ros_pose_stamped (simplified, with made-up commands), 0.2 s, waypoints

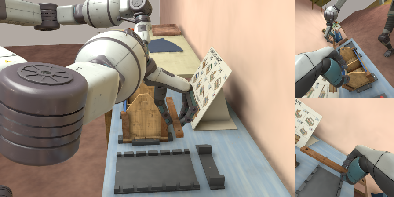R 686 -234 196, 7 -2 -100, 96 -26 7, 15, tips 21 39 153, 30 73 155, 5 74 154. L 721 220 225, 2 -7 -100, 20 98 -6, 24, tips 22 -36 153, 30 -80 154, 6 -80 155. Base. Camera 353 -1053 623, 27 88 -38, 95 -30 -3
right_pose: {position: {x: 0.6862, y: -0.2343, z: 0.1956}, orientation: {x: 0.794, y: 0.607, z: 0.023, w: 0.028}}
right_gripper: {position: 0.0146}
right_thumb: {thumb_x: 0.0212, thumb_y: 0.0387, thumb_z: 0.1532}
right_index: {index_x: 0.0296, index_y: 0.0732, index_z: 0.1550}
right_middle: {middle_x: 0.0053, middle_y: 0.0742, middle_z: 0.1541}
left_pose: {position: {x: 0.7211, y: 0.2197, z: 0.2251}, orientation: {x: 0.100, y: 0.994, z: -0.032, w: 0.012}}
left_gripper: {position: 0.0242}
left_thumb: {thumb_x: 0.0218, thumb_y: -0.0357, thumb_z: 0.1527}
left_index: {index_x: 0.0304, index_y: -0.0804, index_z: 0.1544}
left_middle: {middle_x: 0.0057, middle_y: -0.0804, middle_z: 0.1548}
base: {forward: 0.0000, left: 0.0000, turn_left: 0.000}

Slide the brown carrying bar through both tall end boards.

right_pose: {position: {x: 0.6438, y: -0.2139, z: 0.2100}, orientation: {x: 0.794, y: 0.607, z: 0.019, w: 0.025}}
right_gripper: {position: 0.0003}
right_thumb: {thumb_x: 0.0227, thumb_y: 0.0555, thumb_z: 0.1477}
right_index: {index_x: 0.0292, index_y: 0.0609, index_z: 0.1508}
right_middle: {middle_x: 0.0057, middle_y: 0.0691, middle_z: 0.1521}
left_pose: {position: {x: 0.7212, y: 0.2340, z: 0.2235}, orientation: {x: 0.019, y: 0.999, z: -0.030, w: 0.015}}
left_gripper: {position: 0.0247}
left_thumb: {thumb_x: 0.0218, thumb_y: -0.0353, thumb_z: 0.1528}
left_index: {index_x: 0.0303, index_y: -0.0806, index_z: 0.1545}
left_middle: {middle_x: 0.0058, middle_y: -0.0801, middle_z: 0.1548}
